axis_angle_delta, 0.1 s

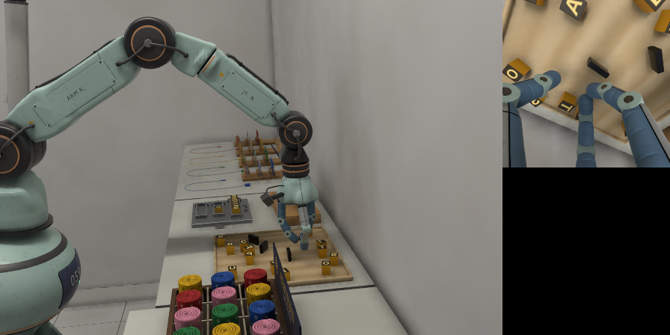R 578 -18 858, 1 1 -100, -8 100 1, 23, tips 0 -41 147, 8 5 147, -8 4 146. Base. Camera 404 -1138 1326, 6 96 -25, 99 -8 -6

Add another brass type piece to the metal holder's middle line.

position: 2.9 -5.0 -0.2; rotation: 0.00 0.00 -1.00 13.0; gripper: 2.3; thumb: 0.0 0.0 0.0; index: 0.1 0.1 0.0; middle: 0.0 0.0 0.0
base: 0.0 0.0 0.0
